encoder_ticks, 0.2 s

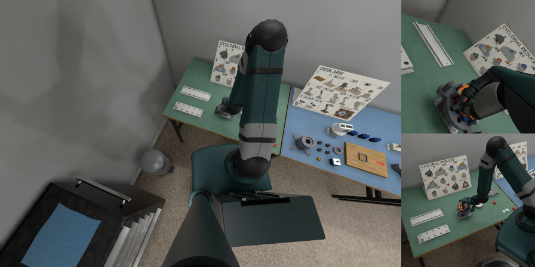R joints 5 48 134 -41 -1, 482 -25 124, 3 -2 -100, 100 -7 3, 0, tips 15 39 124, 24 53 126, 6 54 125. Torso joints 801. Base. Camera -4 169 926, 36 -2 -93, -7 -100 0
2108,2594,3572,1582,2033,0,15,39,124,24,53,126,6,54,125,801,0,0,2048

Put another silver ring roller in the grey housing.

2110,2608,3564,1575,2032,0,16,48,122,23,48,124,6,50,124,801,0,0,2048
